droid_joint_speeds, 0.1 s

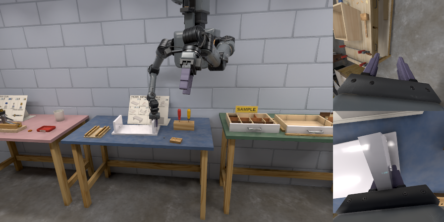R joints -42 44 -17 101 -24 -43 34, 91 -357 52, -1 -1 -100, -43 90 0, 22. L joints 71 7 0 44 -15 -85 114, 810 313 598, 50 7 -87, -84 -23 -50, 50. Torso joints 695. Base. Camera 1430 621 748, -80 -51 -32, -52 85 -4

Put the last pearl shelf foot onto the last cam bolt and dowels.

[-0.20, 0.10, -0.04, 0.02, 0.47, 0.43, -0.25, 1.00, -0.02, 0.00, 0.01, 0.03, -0.01, -0.02, 0.00, 0.47, 0.000, 0.000, 0.000, 0.00]
